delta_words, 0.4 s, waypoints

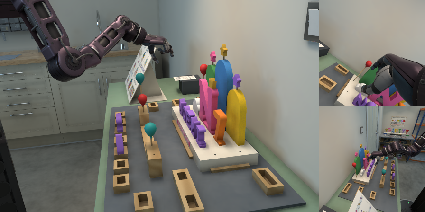R 8 198 1046, 33 93 18, 93 -35 13, 33, tips 13 8 105, 12 70 105, 5 37 62, -8 34 56, -18 33 50. Base. Camera 463, -2 36 93, 100 6 0

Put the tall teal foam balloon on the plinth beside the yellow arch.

R left 98 down 24 near 16 tipaway 2 ccw 1 tipleft 1 close 1t500500500i500499500m500500500l500500500
